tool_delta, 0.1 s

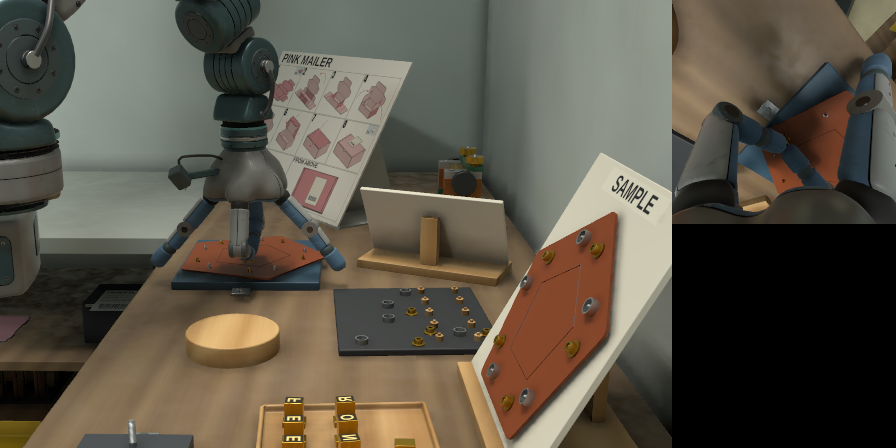R -114 334 1041, 1 100 0, 7 0 100, 1, tips 0 -10 128, 119 0 142, 0 10 127, -116 0 145. Base. Camera 358, 0 26 97, 100 0 0

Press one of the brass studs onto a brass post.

R501500501500500500499t500501499i500500500m500500499r500500500 B500500500
